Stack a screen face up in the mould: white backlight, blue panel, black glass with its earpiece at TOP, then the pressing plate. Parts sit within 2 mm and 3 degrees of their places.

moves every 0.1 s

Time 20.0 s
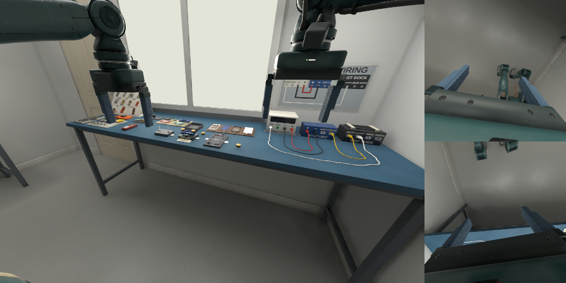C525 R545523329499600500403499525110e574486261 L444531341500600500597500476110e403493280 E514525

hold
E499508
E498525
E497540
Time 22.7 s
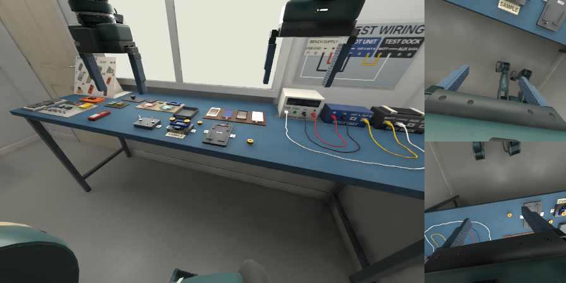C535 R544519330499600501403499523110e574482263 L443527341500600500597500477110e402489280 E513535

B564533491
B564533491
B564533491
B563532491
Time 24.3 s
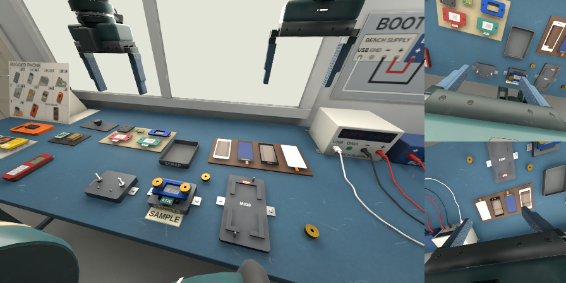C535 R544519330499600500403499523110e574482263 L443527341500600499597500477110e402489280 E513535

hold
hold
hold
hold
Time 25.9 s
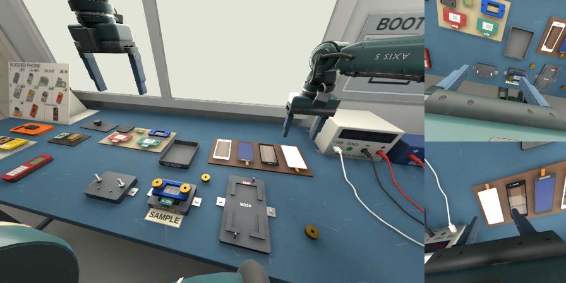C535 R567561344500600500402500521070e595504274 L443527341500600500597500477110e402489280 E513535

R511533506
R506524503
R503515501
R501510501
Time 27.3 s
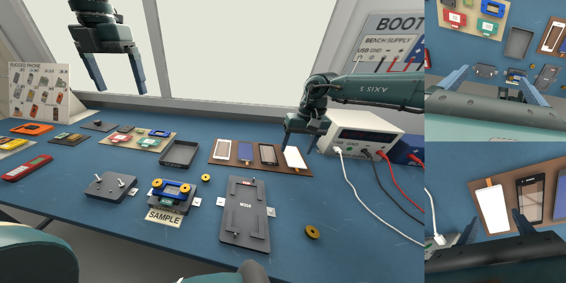C535 R571579346500600500402500519070e599513276 L443527341500600500597500477110e402489280 E513535

R501514501
R500510500
R500506500
R500503500
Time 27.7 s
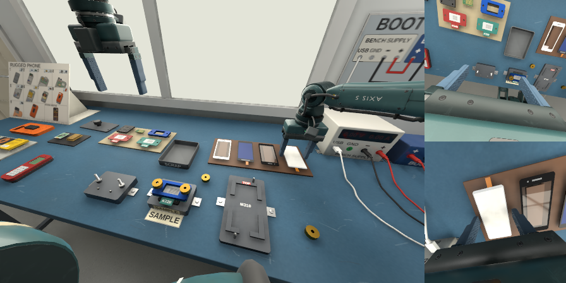C535 R571583346500600501402500518070e599515277 L443527341500600500597500477110e402489280 E513535

hold
hold
R500500500500500500484
hold
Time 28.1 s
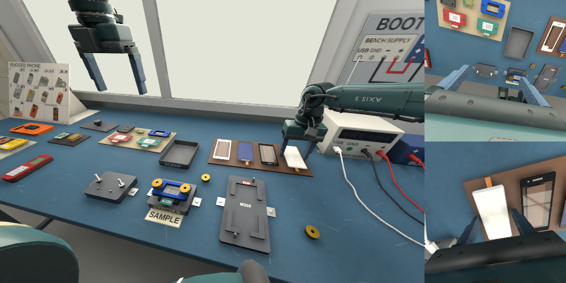C535 R571584346500600501402500518065e599516277 L443527341500600500597500477110e402489280 E513535

hold
hold
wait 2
R500495500
R498489498
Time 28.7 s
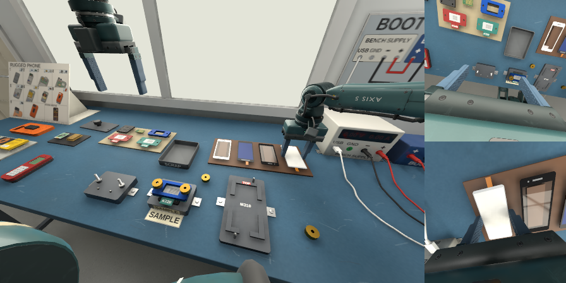C535 R571583346500600501402500518057e599515277 L443527341500600500597500477110e402489280 E513535

R492482493
R486477487
R477475480e499480489
R469478473499501501500e497478488
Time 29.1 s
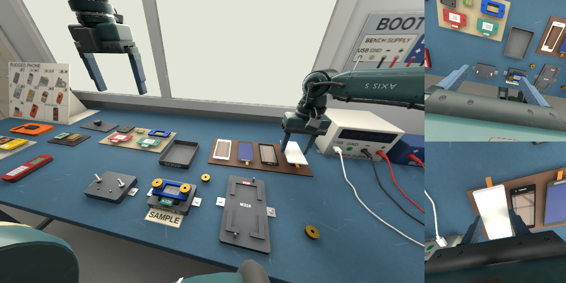C535 R565574341500600501402500518057e599509274 L443527341500600500597500477110e402489280 E513535

R465483469
R464487468500501500500
R463492467500501500500
R462495466499501500500
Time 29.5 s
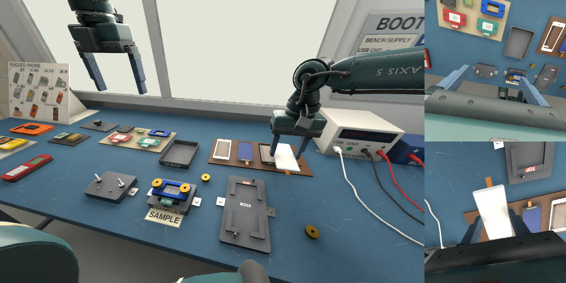C535 R550568327500600501402500520057e597501269 L443527341500600500597500477110e402489280 E513535

R462498466499502500500e489485496
R462501466e486485497
R462505466e485488500
R464510468e484491503
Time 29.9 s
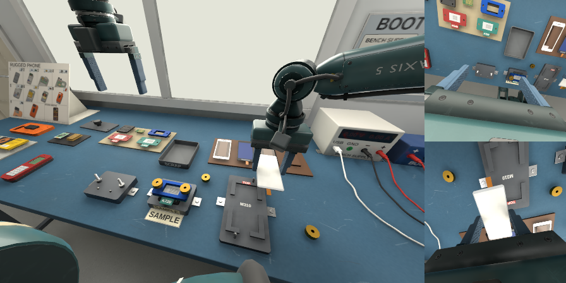C535 R533569312501600500402501521057e592495268 L443527341500600500597500477110e402489280 E513535

R469515472499501501500e484494505
R475517478
R484518486
R491517492
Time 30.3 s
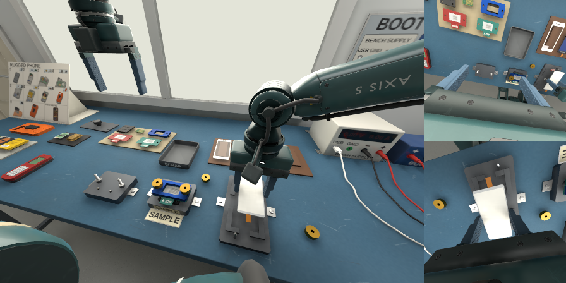C535 R522576302500600500403500522057e585494271 L443527341500600500597500477110e402489280 E513535

R496513496
R498508499
hold
R500501500
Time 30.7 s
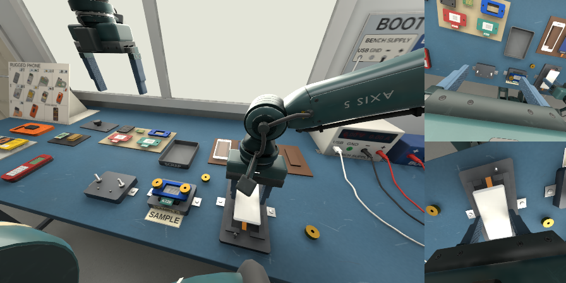C535 R521580301500600499403500522057e584495273 L443527341500600500597500477110e402489280 E513535

hold
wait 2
R500501499
R499503497
R498506496501500500500
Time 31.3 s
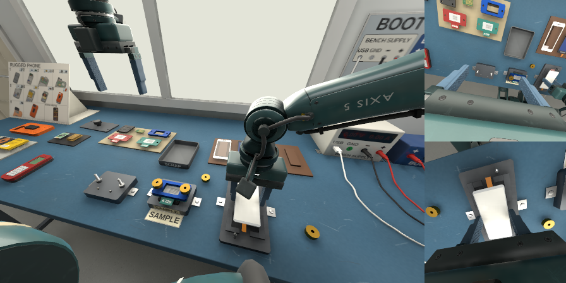C535 R521581300500600500403500522057e584495273 L443527341500600500597500477110e402489280 E513535

R498507497
R499505498
R500504499
hold
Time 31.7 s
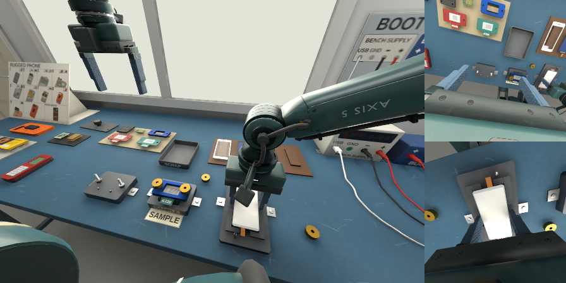C535 R520583300500600500403500522057e583496273 L443527341500600500597500477110e402489280 E513535

hold
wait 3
R499501500
hold
R499502500
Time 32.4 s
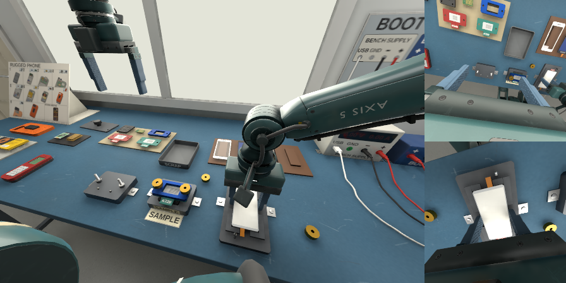C535 R520583300500600500403500522057e583496274 L443527341500600500597500477110e402489280 E513535

R500503500
R500503500
R500504500
hold
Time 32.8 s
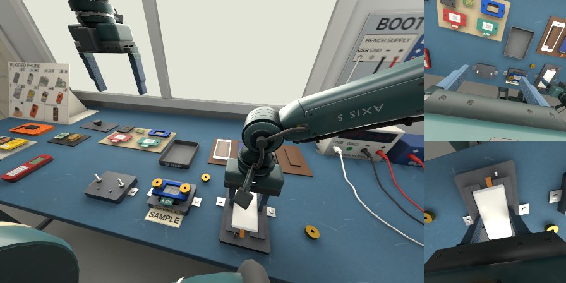C535 R520584300500600500403500522057e583496274 L443527341500600500597500477110e402489280 E513535

hold
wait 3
R500501500500500500513
hold
hold
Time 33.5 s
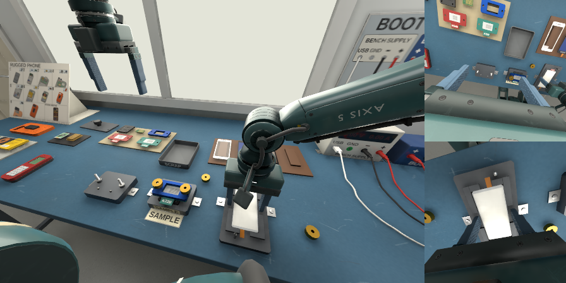C535 R520584300499600500403499522070e583496274 L443527341500600500597500477110e402489280 E513535

R501501500
hold
hold
R501495501e499496497
R502489503
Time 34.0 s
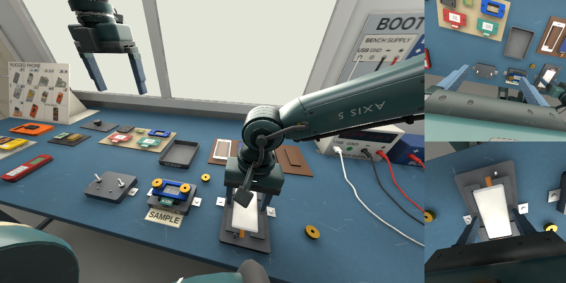C535 R520583300500600500403500522070e583496274 L443527341500600500597500477110e402489280 E513535

R503479512
R504473524
R507474537500499500500
R509480547e495507509
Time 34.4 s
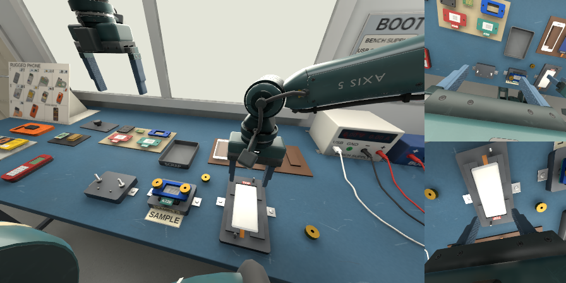C535 R523573312500600500402499521070e584496273 L443527341500600500597500477110e402489280 E513535

R510486552500499499500e490510513
R510491554500498499500e487514516
R511497555e484519519
R511502555501499500500e482522521
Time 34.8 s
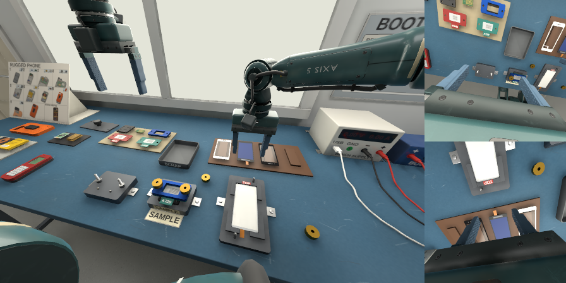C535 R527569336500600499402500520070e579502280 L443527341500600500597500477110e402489280 E513535

R509507551501499500500e480524520
R508511544e478524519
R506515533501499499500
R504516521
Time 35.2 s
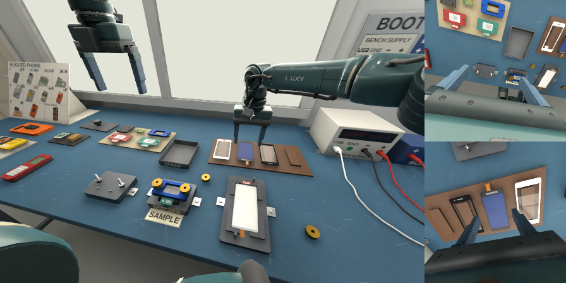C535 R530574352500600500402500518070e570512288 L443526341500600500597500477110e402489280 E513535

R502513511
R501509505
hold
hold
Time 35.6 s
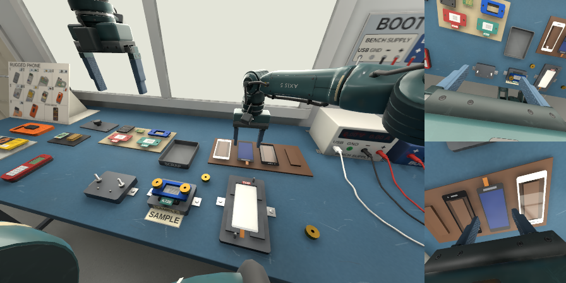C535 R531577354500600500402500518070e569516290 L443526341500600500597500477110e402489280 E513535

hold
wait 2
R499504500
R499508500
R499512499500500501500
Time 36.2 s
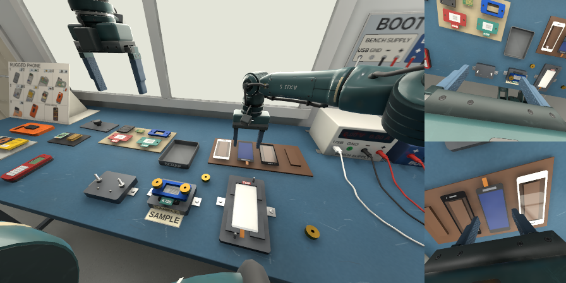C535 R531578354500600500402500518070e569516290 L443526341500600500597500477110e402489280 E513535

R499513499
R500511500
R500507501
hold
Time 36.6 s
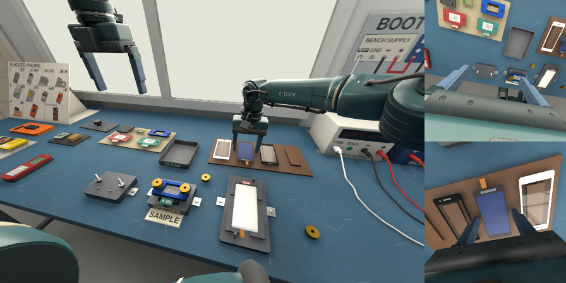C535 R530583354499600500402499518070e570518291 L443527341500600500597500477110e402489280 E513535

hold
R500500500500500500484
hold
hold
